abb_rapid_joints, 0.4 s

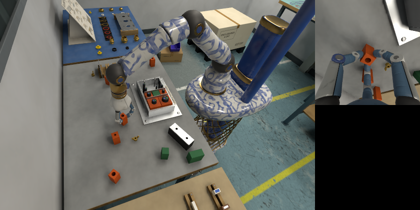R joints -5 42 6 76 -4 62 -108, 611 84 59, 1 0 -100, -49 87 0, 28, tips 0 -20 146, 21 12 146, -20 11 146. Torso joints 527. Base. Camera 653 561 705, -26 -59 -77, -94 33 7
MoveAbsJ [-5.3,42.4,5.6,75.9,-4.4,61.6,-108.0], vmax, fine, tool0;
g_MoveTo 28.1;
Set_thumb [0.0,-19.9,145.9];
Set_index [20.6,11.8,146.0];
Set_middle [-19.8,10.7,145.9];
Set_torso [527.0];
Set_base [0.0,0.0,0.0];

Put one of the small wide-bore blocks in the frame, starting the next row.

MoveAbsJ [-4.9,36.7,5.7,73.4,-3.8,69.6,-106.2], vmax, fine, tool0;
g_MoveTo 13.6;
Set_thumb [0.0,-15.3,144.1];
Set_index [13.0,8.2,143.0];
Set_middle [-11.6,7.2,143.1];
Set_base [0.1,0.1,0.0];
